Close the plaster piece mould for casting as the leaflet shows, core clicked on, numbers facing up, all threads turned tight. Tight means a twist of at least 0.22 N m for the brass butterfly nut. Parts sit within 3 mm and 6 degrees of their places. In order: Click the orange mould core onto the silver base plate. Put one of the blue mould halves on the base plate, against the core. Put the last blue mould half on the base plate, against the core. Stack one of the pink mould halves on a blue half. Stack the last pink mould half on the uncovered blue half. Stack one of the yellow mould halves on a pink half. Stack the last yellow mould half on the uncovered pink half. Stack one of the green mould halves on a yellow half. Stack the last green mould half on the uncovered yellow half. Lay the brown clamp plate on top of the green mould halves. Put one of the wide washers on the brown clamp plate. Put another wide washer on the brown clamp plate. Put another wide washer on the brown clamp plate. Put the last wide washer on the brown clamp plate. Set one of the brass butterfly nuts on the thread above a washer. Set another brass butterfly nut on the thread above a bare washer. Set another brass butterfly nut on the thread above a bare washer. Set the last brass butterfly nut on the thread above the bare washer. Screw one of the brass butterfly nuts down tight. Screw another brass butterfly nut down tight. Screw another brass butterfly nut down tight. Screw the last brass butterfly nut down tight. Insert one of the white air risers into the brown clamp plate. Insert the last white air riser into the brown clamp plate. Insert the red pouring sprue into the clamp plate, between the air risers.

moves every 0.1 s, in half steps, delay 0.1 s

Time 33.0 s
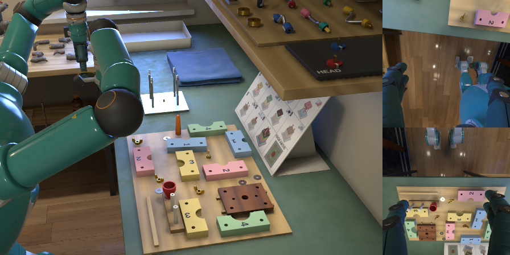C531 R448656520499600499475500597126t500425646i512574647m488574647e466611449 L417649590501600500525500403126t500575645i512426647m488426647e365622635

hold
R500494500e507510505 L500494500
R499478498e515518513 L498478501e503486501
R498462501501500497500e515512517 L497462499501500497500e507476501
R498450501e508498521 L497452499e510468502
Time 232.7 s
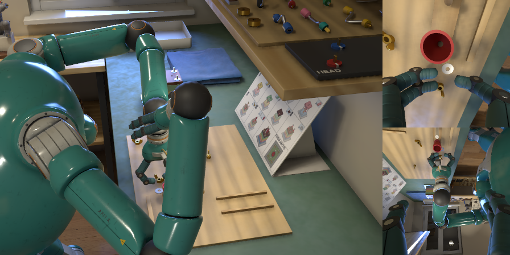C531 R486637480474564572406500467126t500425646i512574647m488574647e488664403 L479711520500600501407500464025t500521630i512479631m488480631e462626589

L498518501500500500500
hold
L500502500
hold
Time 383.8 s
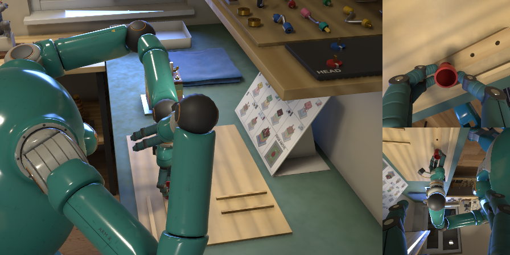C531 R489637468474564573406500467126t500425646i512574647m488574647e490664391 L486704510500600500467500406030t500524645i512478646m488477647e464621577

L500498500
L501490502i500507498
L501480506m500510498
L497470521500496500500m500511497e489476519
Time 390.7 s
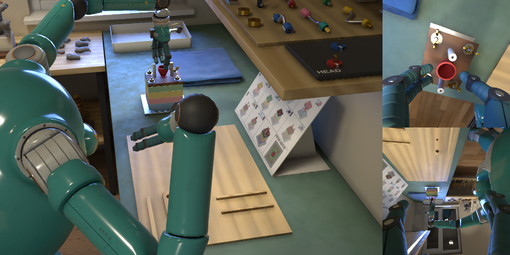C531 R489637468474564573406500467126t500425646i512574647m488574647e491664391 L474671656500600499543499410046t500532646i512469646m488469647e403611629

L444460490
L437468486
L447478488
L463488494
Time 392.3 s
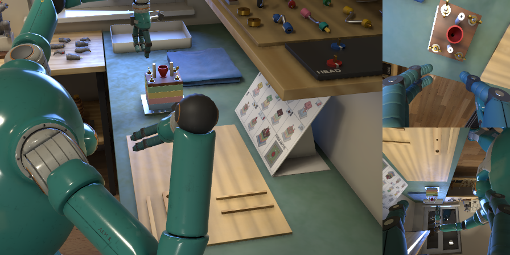C531 R489637468474564573406500467126t500425646i512574647m488574647e491664391 L458661653500600500543500410046t500532646i512469646m488469647e387609630

done
